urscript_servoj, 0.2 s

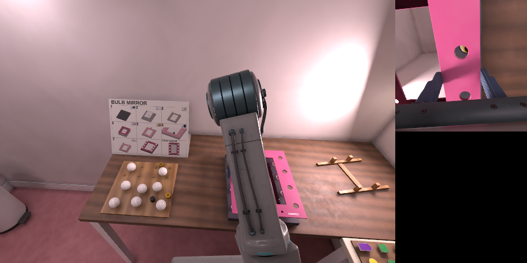R joints -19 39 -29 119 37 30 -32, 495 -42 76, 0 -1 -100, 10 100 -1, 64. Torso joints 523. Base. Camera 8 149 781, 75 -2 -67, -2 -100 0
servoj([-0.3263, 0.6886, -0.5082, 2.0785, 0.6378, 0.5244, -0.5519])
rq_move(108)
set_torso([0.523])
set_base([0.000, 0.000, 0.0000])

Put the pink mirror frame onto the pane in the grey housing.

servoj([-0.3393, 0.7093, -0.4921, 2.0791, 0.6491, 0.4995, -0.5382])
rq_move(131)
set_base([0.000, 0.000, 0.0002])
